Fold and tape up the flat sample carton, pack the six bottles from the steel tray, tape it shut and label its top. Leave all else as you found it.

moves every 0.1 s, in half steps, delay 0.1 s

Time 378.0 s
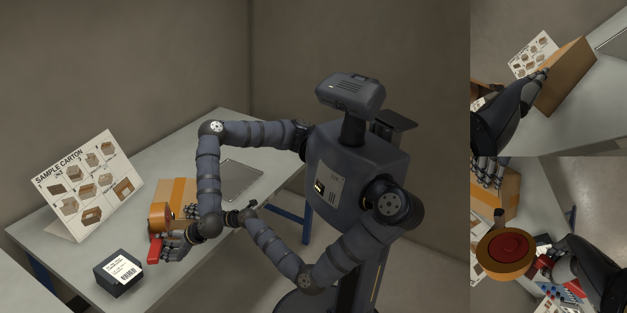C533 R436724471404511525514599509016t515531624i520563626m504560626r488556620l472558608e477659523 L466764533459589523578546458029t555396574i527357597m504346602r483352595l460377585e551739446

R501542498525500500500e503558472 L500510500i500500499e488488493
R501540498525500500500i497479492r500495498e509552469 L502512500i500501500e488490493
R499540496525502500500i496481492 L500514500i500501500m500502502l500501501e488488495
R500542498525502500500 L500514500i501500498e488488495
R500542498524500498500i497479492r501494497 L502514500i501500498m500503503l501501500e488488495
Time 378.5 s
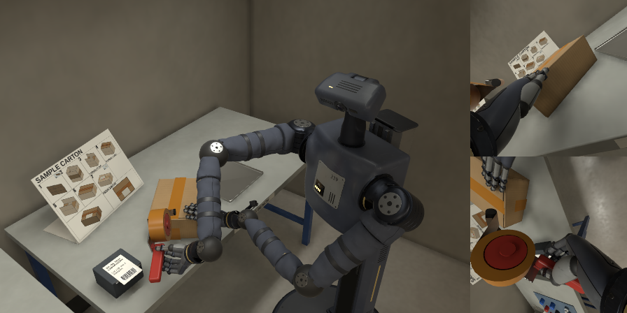C533 R436735471404506528514595529016t514530624i523562626m504560626r488558621l472558608e478673515 L466764533459588523577547458030t555396574i526356596m504346601r483352595l460377585e549737444

R500542498524500498500 L502516500i501499496e486488495
R500540498524502498500i498478491e520556472 L500516500i501499497m500504504e486486495
R501530498518502499500e515550484 L500514500i501499496r500501501l501501501e489488497
Rt494535484i500476490r501496498 Li501500497m500504506
Li501501499m500504505r499502502
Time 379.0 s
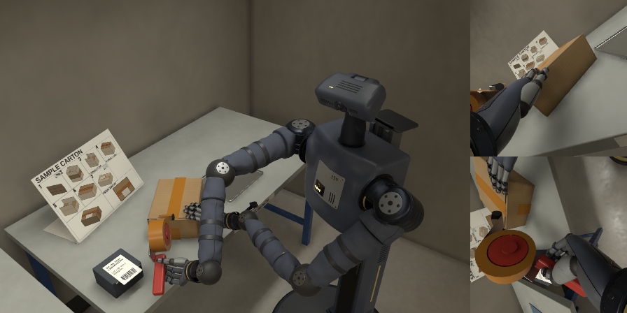C533 R436745470405502530517587547016t514530624i520563626m504560626r488557620l472558608e483686507 L466766533458588523577548458032t555396574i527353591m504344598r483351593l460376582e547735443

Li500501503m500506507r499503504l501502503
Rt496535484i497480492r500495498l498500500 Li499502505r499505505
Ri496483493r500495498l499499500 Li499502505m501507508r500505506l501502503
Li499502504m501507508r500506506l501502503
Rt499536484i498480492l500498500 Li499501502m501506506l501503504
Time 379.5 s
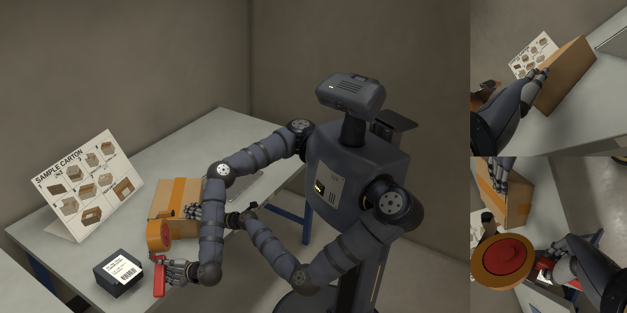C533 R436746470405502530516587547016t511529624i522561626m504560626r488559620l471558609e484686507 L466765533458588523577548458031t555396574i527355593m504345600r482353595l460376583e547734443

R498500500l502498500 L502516500i499502503m501507507r500505505l501503504
R496500501t500536484i499479491l499499500 Li499503503m501506505r500505505
R496500501 Li499503503m501507507r500505506
Li499503503m501506505r500505506
R499500502 Lm501507506
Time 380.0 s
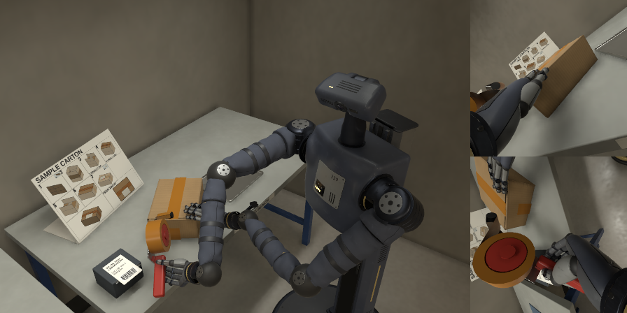C533 R435746470405501530516587547016t512529624i521561626m504560626r488558620l471557609e484686507 L466765533457587523577549458030t555396574i527356596m504346602r482355597l460378586e547734443

Rt501536484l500498500 Li500503503m501504503
R499498502500500502500 Li500503504m501504503r500504505l502501502
R499496502493500506500 Lm501503502
R499496504484502508500 Lm501501500l502501501
R499496504480502511500t501536484i499478491l500501500 Lm501501499
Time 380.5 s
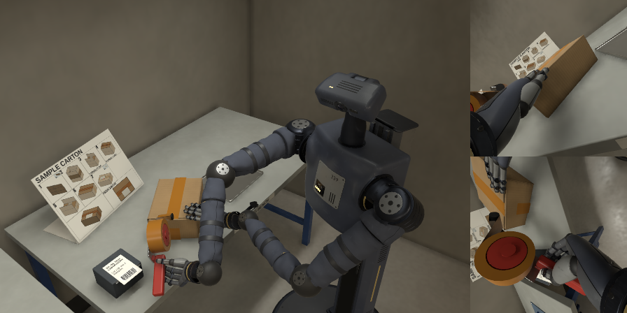C533 R435745470405500530514589544016t513530624i521562626m504560626r488558619l470555609e483686508 L466765533457587523577549458029t555396574i527356596m504346602r482355598l460377586e547735443

R497494505480502511500 Lm501501499r500505505
R499494504480502511500i499477490l502500500 Li499503504m501499497
R499494504480502511500 Lm500499497r500505504
R500496506482502511500 Li499503503m500498495l501500500
R497496505484502510500i500475490l501498500 Lm500498495
